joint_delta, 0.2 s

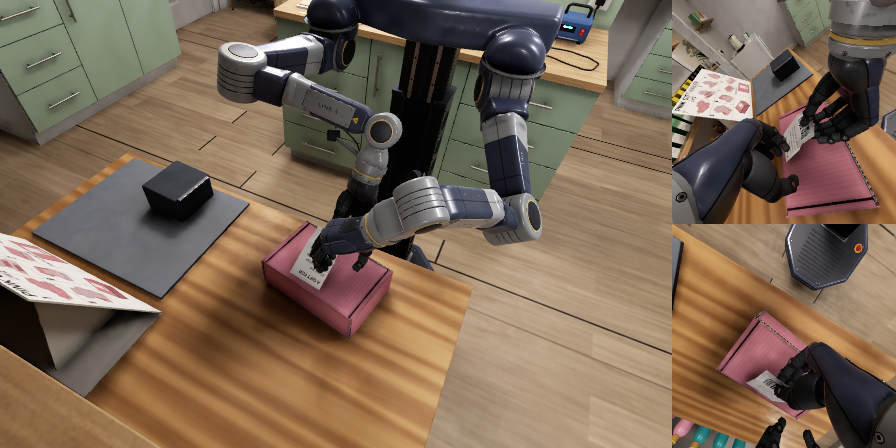R joints 6 98 -99 100 68 -87 -75, 482 -3 989, 90 -15 -41, -40 7 -91, 0, tips 15 42 124, 21 53 125, 4 53 125, -13 49 122, -28 50 109. L joints 19 68 -46 69 79 -95 -47, 542 55 1010, -1 0 -100, -6 100 0, 36, tips 15 -21 124, 21 -72 125, 4 -73 125, -13 -73 121, -28 -75 109. Torso joints 566. Base. Camera 972 226 1609, -62 -28 -73, -44 90 4

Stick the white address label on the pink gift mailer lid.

R493483485507483505519500t501512496i500495498m500497498r500500500l500501500 L418520481430478529486501t500500500i500500500m500500500r500499500l500500500 B500500500
